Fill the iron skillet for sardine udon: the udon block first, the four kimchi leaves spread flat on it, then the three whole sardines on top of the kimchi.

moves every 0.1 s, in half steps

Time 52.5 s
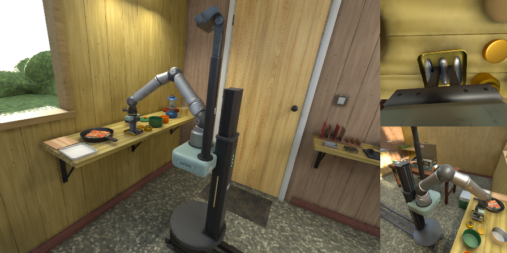C519 R398630575500600500545500589021e473519576

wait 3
R500494500
R502482500
R501458498
R499438494500502500500
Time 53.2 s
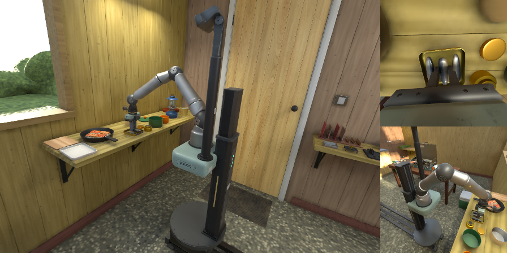C519 R399625575500600500545500589021e475517575

R479438482500508500500e505482485
R457454467500518500500e481500480
R434476454500526500500e455516474
R420492447500532500500
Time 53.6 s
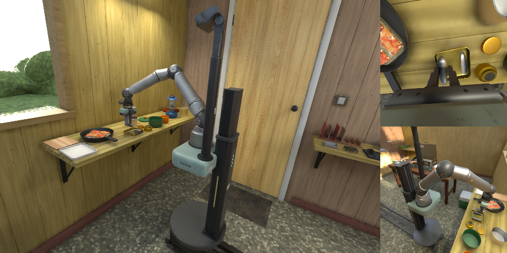C519 R390615569500600500556500583021e471516570

R413500444500534500500
R413500442500534500500
R413498442500534500500
R415500444500534500500
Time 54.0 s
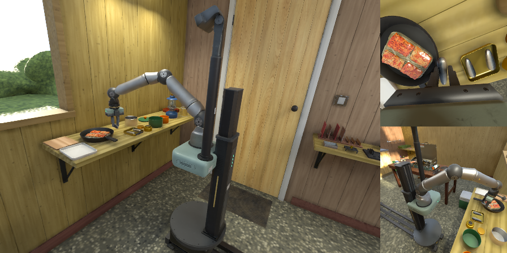C519 R371614556501600500576500565021e456525561

R430502455500530502500
R449502467500524502500
R466508479500514500500
R476516485500506500500
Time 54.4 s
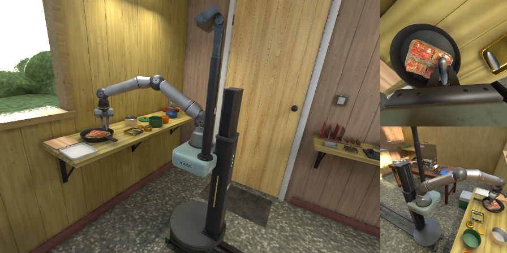C519 R359615548501600500586500551021e446534553

R488512493
hold
R500500500500498502500
hold
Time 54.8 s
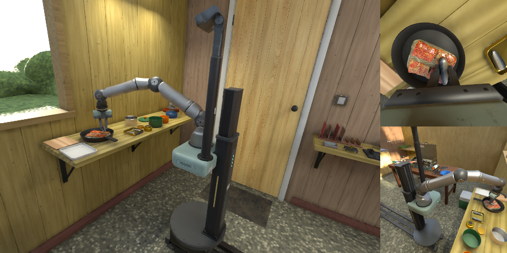C519 R357617547500600500587500550021e445536553

hold
R500510500e497508507
R500520500
R500526500
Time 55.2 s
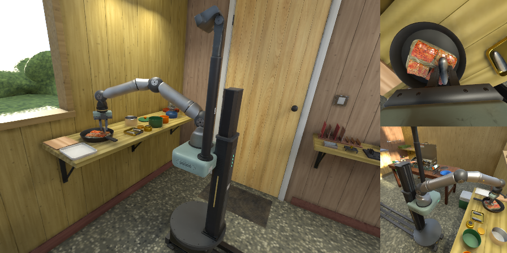C519 R357619547500600500586500550021e445537554

R500524500500500500504
R500514500
hold
hold
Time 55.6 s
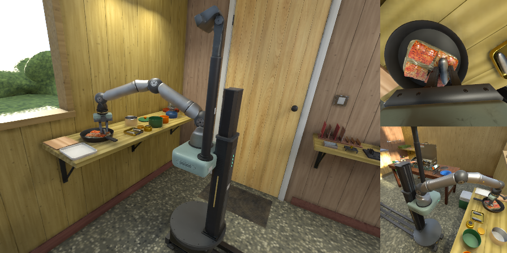C519 R357622547500600500586500550025e444538554

hold
hold
R502486501
R507472504
R523468511497494503500
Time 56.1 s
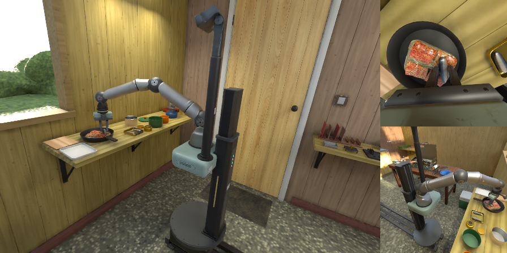C519 R358619547500600500586500550025e445536554

R541474519495486505500
R555482526492478508500
R560494529488472509504
R567500533486468511500e568462564
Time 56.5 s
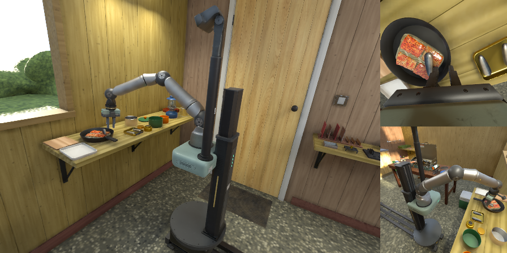C519 R369616553494600494577508563026e457525563

R574500534486468511500e575466565
R576500536488470511500e576472560
R574502536488470511500
R569502533486470511500
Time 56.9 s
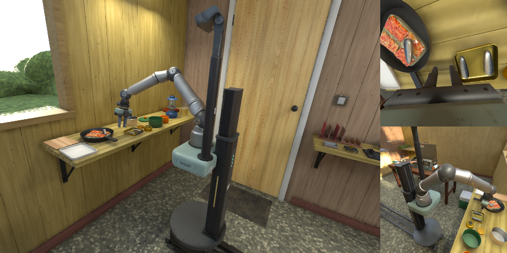C519 R385616560488598482559521578029e473519576

R562502529488470509500
R549502524491476506500
R537506518493486506500
R522514513497494503500
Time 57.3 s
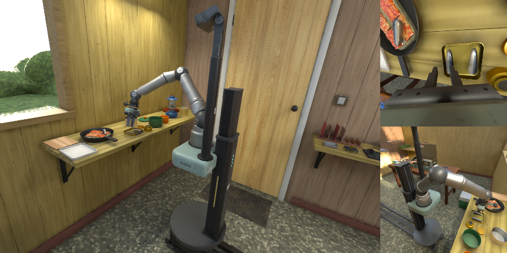C519 R397616566486595473543531585029e485518585

R511520510
R503516503
hold
hold
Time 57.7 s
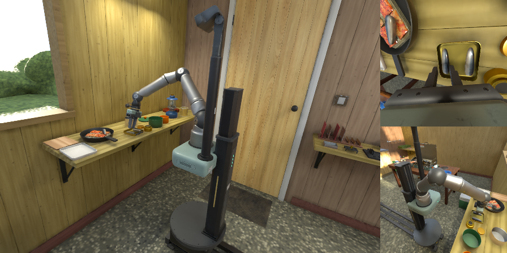C519 R398619567486595473542531585029e485520586

hold
hold
R498510500
R496522499
R496526499
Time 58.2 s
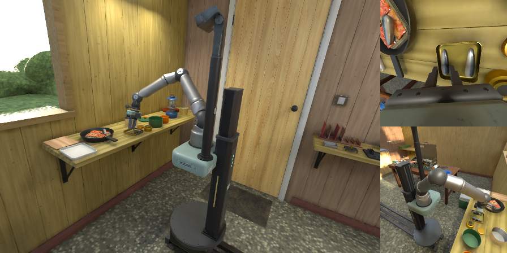C519 R398622567486595472543531585029e484521587

R498526499
R500526498
R500524500
R504514507503498497500e497508505
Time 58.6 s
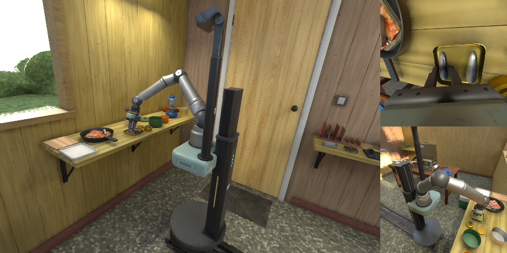C519 R397627567486595473543531585029e482523588

R508508515509498496500
R504506509519500492500
R500506500527500485497
R499506496531500484496
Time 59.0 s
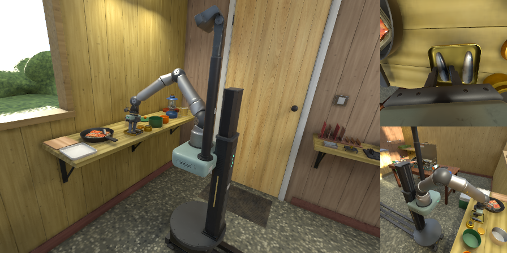C519 R398629568493599485543516589027e477521582

R500504500531500484500
R500502500521500491497
hold
hold
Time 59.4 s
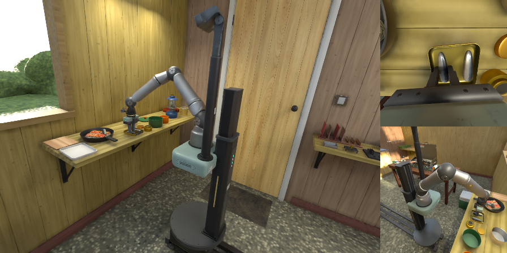C519 R398630568500600500544500590022e472518574

hold
hold
R500500500500500500497
R500500500500500500496
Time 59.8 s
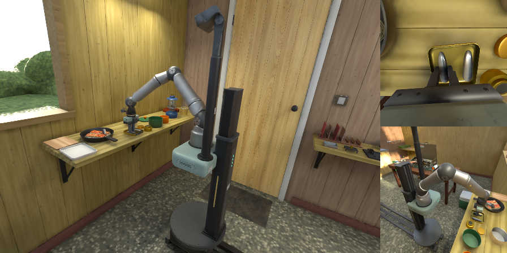C519 R398630568500600500544500590020e472518574

hold
hold
R500492500
R500480500
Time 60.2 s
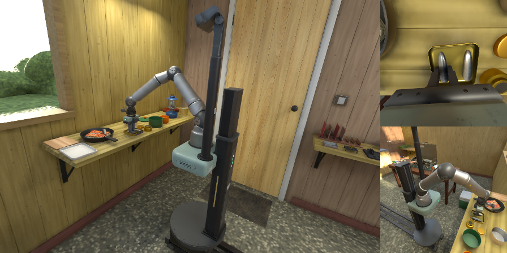C519 R398628568500600500544500590019e472518573

R501454498
R496432493500502498500
R475438479500512498500
R447460465500522500500e473506480
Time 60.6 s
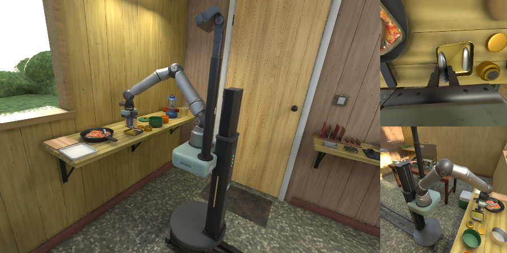C519 R394616565500600500549500587019e474514570

R423482452500528500500e447526475
R412494447500532500500e431538469
R404500442500532500500e425546462
R405500444500532500500e426552456
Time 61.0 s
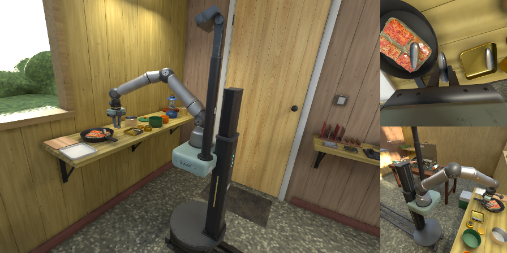C519 R375615553501600500568500573019e460521563

R405500444500534502500e427556451
R409500445500534502500e430562449
R424500454500530500500e442560452
R440502465500526500500
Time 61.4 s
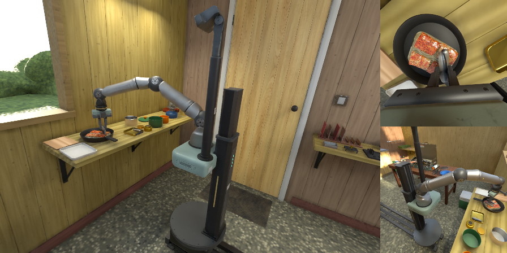C519 R357615542501600499584499554019e445535552

R458508477500516502500
R472516486
R486512493
hold
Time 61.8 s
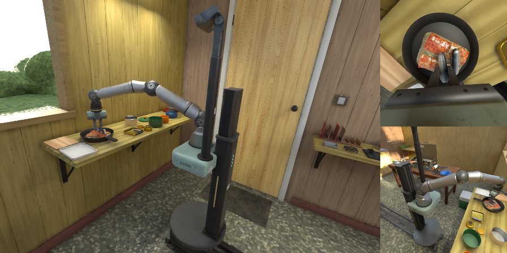C519 R352617539500600500586500550019e440542547

R500500500
hold
hold
hold
R500510500
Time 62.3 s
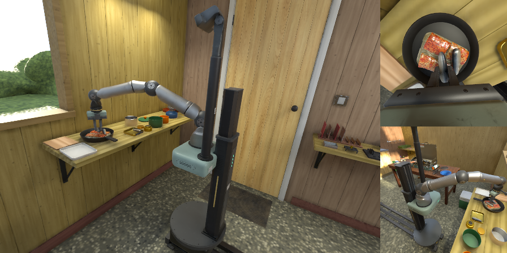C519 R352617539500600500586500550019e440542547

R500522500
R500526500
R500522500500500500506
R500514500
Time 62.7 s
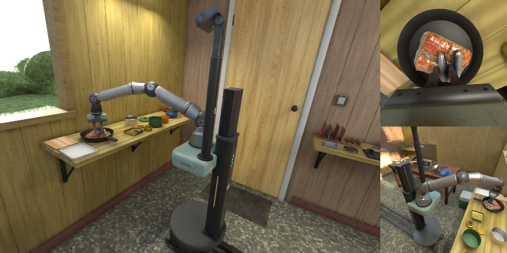C519 R352622539500600500586500550025e439543548

hold
hold
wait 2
R503482503
R510466508502498500500
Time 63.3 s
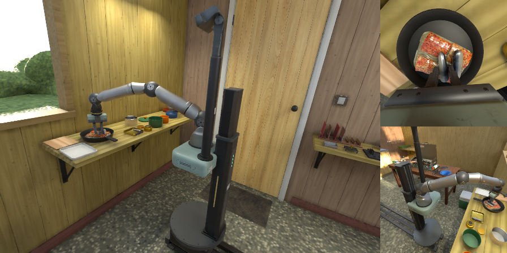C519 R352621540500600500586500550025e440543548

R532464521503492497500
R554476537506484492500
R572488555510476491500
R585498564512472489504e550444540
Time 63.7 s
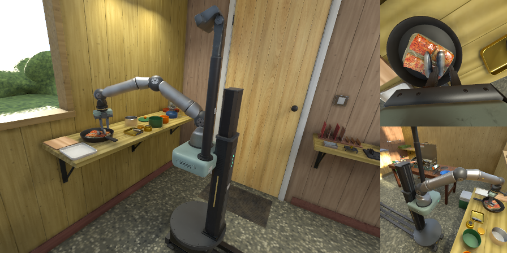C519 R362616547504600505580494560025e447532552

R592500569511472487500e555448541
R592500569509472488500
R592500567512472489500
R592500569512472489500
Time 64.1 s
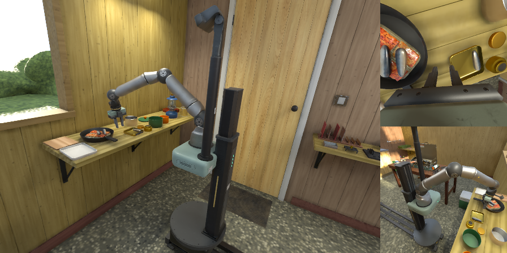C519 R383616563510598515564482575029e459520559

R590500567511470487500
R584502562511470487500e549466515
R567502548510478489500
R546504537507484494500
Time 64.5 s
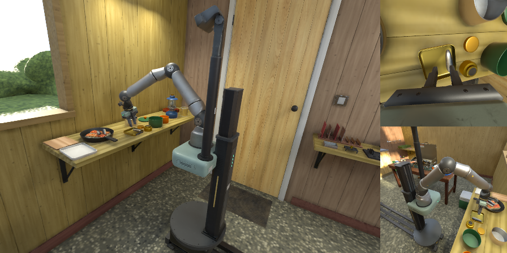C519 R401616576513596526546471584029e470512562

R526514525503492497500
R514522515
R503516505
hold
